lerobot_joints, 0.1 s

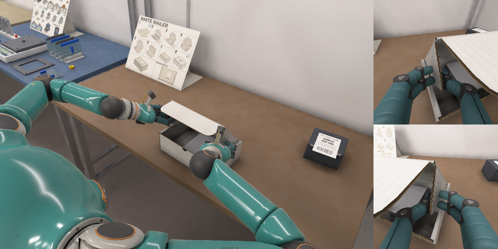R joints 81 72 -59 133 -154 62 -16, 567 -123 975, 83 31 -46, 35 -94 0, 0, tips 0 -6 144, 12 12 146, -12 10 145. L joints 81 67 -57 131 -155 66 -18, 570 104 975, 83 -31 -46, -35 -94 -1, 0, tips 0 7 144, 12 -12 146, -12 -8 146. Torso joints 416. Base. Camera -25 -481 1577, 60 52 -60, 66 -75 1
{"right_j1.pos": 81.0, "right_j2.pos": 72.3, "right_j3.pos": -58.8, "right_j4.pos": 132.6, "right_j5.pos": -154.4, "right_j6.pos": 61.6, "right_j7.pos": -15.6, "right_grip.pos": 0, "right_thumb_x.pos": 0.0, "right_thumb_y.pos": -5.7, "right_thumb_z.pos": 144.4, "right_index_x.pos": 11.5, "right_index_y.pos": 12.3, "right_index_z.pos": 146.4, "right_middle_x.pos": -11.5, "right_middle_y.pos": 10.0, "right_middle_z.pos": 145.2, "left_j1.pos": 80.6, "left_j2.pos": 67.3, "left_j3.pos": -57.2, "left_j4.pos": 131.4, "left_j5.pos": -155.3, "left_j6.pos": 65.7, "left_j7.pos": -17.9, "left_grip.pos": 0, "left_thumb_x.pos": 0.0, "left_thumb_y.pos": 7.3, "left_thumb_z.pos": 144.3, "left_index_x.pos": 11.5, "left_index_y.pos": -11.7, "left_index_z.pos": 146.5, "left_middle_x.pos": -11.5, "left_middle_y.pos": -7.8, "left_middle_z.pos": 145.5, "t1.pos": 415.6, "forward.pos": 0.0, "left.pos": 0.0, "turn_left.pos": 0.0}

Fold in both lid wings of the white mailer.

{"right_j1.pos": 81.4, "right_j2.pos": 72.1, "right_j3.pos": -59.1, "right_j4.pos": 132.1, "right_j5.pos": -153.4, "right_j6.pos": 60.9, "right_j7.pos": -16.4, "right_grip.pos": 0, "right_thumb_x.pos": 0.0, "right_thumb_y.pos": 5.9, "right_thumb_z.pos": 138.1, "right_index_x.pos": 11.5, "right_index_y.pos": -5.6, "right_index_z.pos": 139.8, "right_middle_x.pos": -11.5, "right_middle_y.pos": 8.4, "right_middle_z.pos": 144.6, "left_j1.pos": 80.9, "left_j2.pos": 67.2, "left_j3.pos": -57.5, "left_j4.pos": 131.0, "left_j5.pos": -154.4, "left_j6.pos": 64.8, "left_j7.pos": -18.7, "left_grip.pos": 0, "left_thumb_x.pos": 0.0, "left_thumb_y.pos": 1.3, "left_thumb_z.pos": 141.8, "left_index_x.pos": 11.5, "left_index_y.pos": -2.3, "left_index_z.pos": 143.5, "left_middle_x.pos": -11.5, "left_middle_y.pos": -5.8, "left_middle_z.pos": 145.0, "t1.pos": 415.4, "forward.pos": 0.0, "left.pos": 0.0, "turn_left.pos": 0.0}
